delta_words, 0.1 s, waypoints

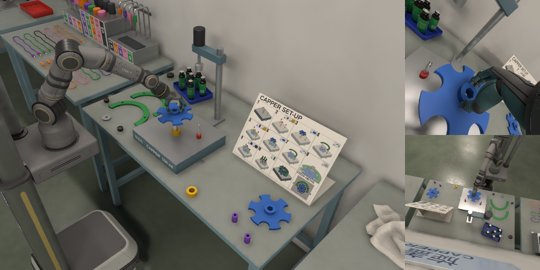R -114 893 1262, 0 100 1, 92 0 38, 35, tips 12 15 104, 20 63 105, 5 62 105. Base. Camera 1082, 1 63 77, 100 -1 0

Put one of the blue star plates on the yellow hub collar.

R down 26 ccw 1 close 15t504530491i498484496m500486496 B500500500
